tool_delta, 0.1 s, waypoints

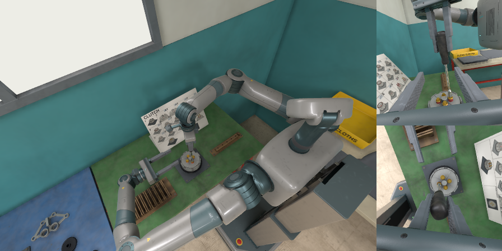R -48 787 463, 0 100 0, -17 0 99, 33. L -147 834 424, 84 3 54, 54 0 -84, 70. Base. Camera 1065, -6 80 60, 100 8 0

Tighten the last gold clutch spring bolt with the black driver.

R500500504500500500467 L500501500499500500500 B501500500
